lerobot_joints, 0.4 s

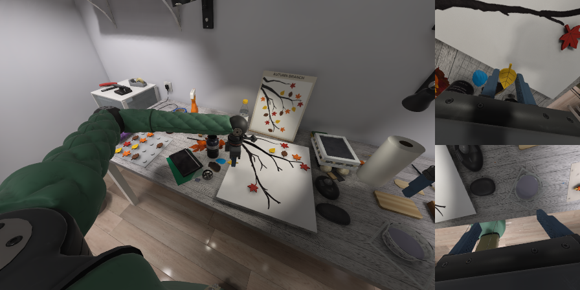R joints 125 83 -117 133 98 -93 49, 523 -424 1040, 0 0 -100, 0 -100 0, 110. L joints 76 46 -88 118 77 -88 0, 650 139 839, -1 0 -100, -95 -30 1, 33. Torso joints 630. Base. Head 21 41. Camera 139 28 1397, 70 27 -66, 35 -93 0
{"right_j1.pos": 125.3, "right_j2.pos": 82.9, "right_j3.pos": -117.4, "right_j4.pos": 132.9, "right_j5.pos": 97.8, "right_j6.pos": -92.7, "right_j7.pos": 49.4, "right_grip.pos": 100, "left_j1.pos": 75.5, "left_j2.pos": 45.9, "left_j3.pos": -87.7, "left_j4.pos": 118.5, "left_j5.pos": 77.2, "left_j6.pos": -87.8, "left_j7.pos": 0.2, "left_grip.pos": 30, "t1.pos": 629.9, "forward.pos": 0.0, "left.pos": 0.0, "turn_left.pos": 0.0, "pan.pos": 20.8, "tilt.pos": 40.7}

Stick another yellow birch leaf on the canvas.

{"right_j1.pos": 125.3, "right_j2.pos": 82.9, "right_j3.pos": -117.4, "right_j4.pos": 133.1, "right_j5.pos": 97.8, "right_j6.pos": -92.7, "right_j7.pos": 49.5, "right_grip.pos": 100, "left_j1.pos": 74.8, "left_j2.pos": 38.1, "left_j3.pos": -87.1, "left_j4.pos": 110.1, "left_j5.pos": 76.2, "left_j6.pos": -87.8, "left_j7.pos": 14.3, "left_grip.pos": 21, "t1.pos": 630.3, "forward.pos": 0.0, "left.pos": 0.0, "turn_left.pos": 0.0, "pan.pos": 20.7, "tilt.pos": 40.7}
